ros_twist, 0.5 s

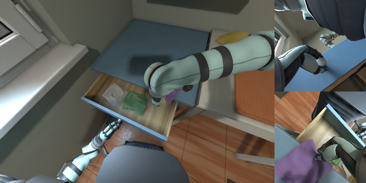R 456 -53 750, 66 -27 -70, -65 27 -71, 0, tips 13 31 106, 17 42 105, 4 43 106. L 303 147 662, 76 -64 -14, -11 8 -99, 26, tips 14 -22 105, 18 -59 105, 3 -63 105. Base. Head 9 41. Camera 259 13 1149, 45 11 -89, 14 -99 -6

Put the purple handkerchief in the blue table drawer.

right_twist: {linear: {x: -0.048, y: 0.012, z: -0.044}, angular: {x: 0.13, y: 0.35, z: 0.07}}
right_gripper: {position: 0.000}
right_thumb: {thumb_x: 0.000, thumb_y: 0.000, thumb_z: 0.000}
right_index: {index_x: 0.000, index_y: 0.000, index_z: 0.000}
right_middle: {middle_x: 0.000, middle_y: 0.000, middle_z: 0.000}
left_twist: {linear: {x: 0.000, y: 0.000, z: 0.000}, angular: {x: 0.00, y: 0.00, z: 0.00}}
left_gripper: {position: 0.012}
left_thumb: {thumb_x: 0.000, thumb_y: 0.000, thumb_z: 0.000}
left_index: {index_x: 0.000, index_y: 0.000, index_z: 0.000}
left_middle: {middle_x: 0.000, middle_y: 0.000, middle_z: 0.000}
cmd_vel: {linear: {x: 0.000, y: 0.000}, angular: {z: 0.000}}
head: {pan: 0.00, tilt: 0.00}
